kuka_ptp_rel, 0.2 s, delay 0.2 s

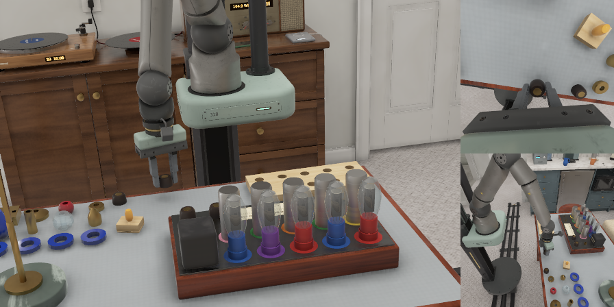R joints 26 35 2 122 -3 23 -37, 426 -179 50, 0 0 -100, 26 -97 0, 33. Torso joints 509. Base. Camera 1767 -186 675, -91 11 -39, 15 99 -7

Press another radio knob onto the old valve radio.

PTP_REL {A1 -5.99, A2 -0.41, A3 -0.29, A4 -1.93, A5 0.45, A6 2.31, A7 5.70}
GRIP(31.2)
